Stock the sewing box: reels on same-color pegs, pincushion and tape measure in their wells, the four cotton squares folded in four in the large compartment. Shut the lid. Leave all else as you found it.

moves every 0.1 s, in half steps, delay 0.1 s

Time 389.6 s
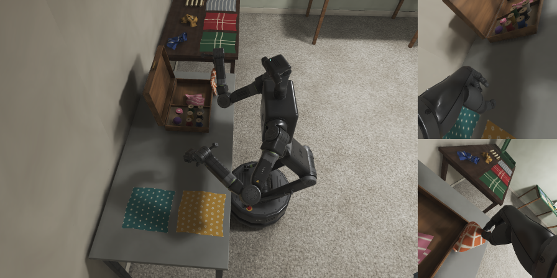C552 R506830670500600500500500600000t515540625i516553626m507545563r490543556l478542551e525840598 L474847481500600500566500425022t515479625i515428626m507456574r490460566l479461559e546820413

R464524501
R470520503e508510503
R478516502e509510507
R486510503
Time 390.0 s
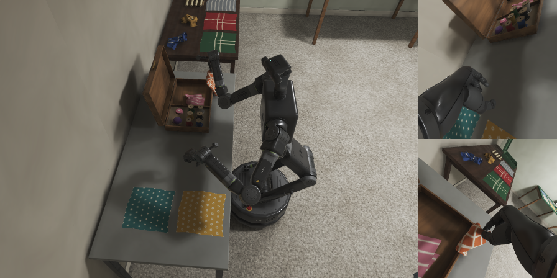C552 R499834671500600500500500600000t515540625i516553626m507545563r490543556l478542551e526841598 L474847481500600500566500425022t515479625i515428626m507456574r490460566l479461559e546820413

R492504503
hold
hold
hold
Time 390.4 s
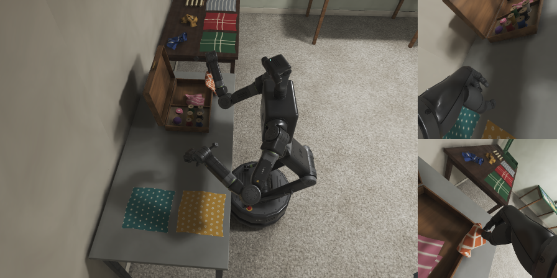C552 R497836671500600500500500600000t515540625i516553626m507545563r490543556l478542551e526841598 L474847481500600500566500425022t515479625i515428626m507456574r490460566l479461559e546820413

hold
hold
R502500502
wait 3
R500502502
R496504502
R490510501
R486514501
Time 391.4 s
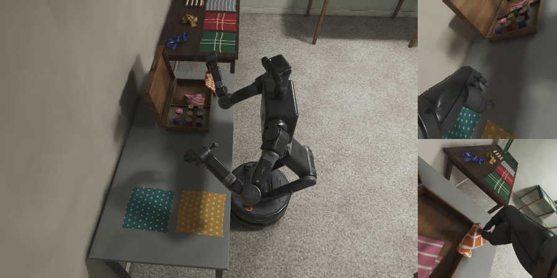C552 R496837671500600500500500600000t515540625i516553626m507545563r490543556l478542551e526841598 L474847481500600500566500425022t515479625i515428626m507456574r490460566l479461559e546820413

R482518502
R478522504
R476524504
R474524502
